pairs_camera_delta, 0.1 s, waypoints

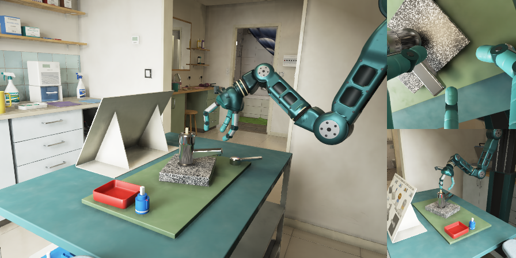R 89 6 958, -33 87 36, 94 30 15, 69, tips 0 -42 152, 37 21 153, -37 21 153. Camera 371, 4 -97 -22

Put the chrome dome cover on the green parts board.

position x=-20 y=-18 z=-16 rotation rx=+0.2 ry=-1.2 rz=+0.8 grip=-1 thumb thumb_x=+0 thumb_y=+0 thumb_z=+0 index index_x=-1 index_y=+0 index_z=+0 middle middle_x=-1 middle_y=+0 middle_z=+0
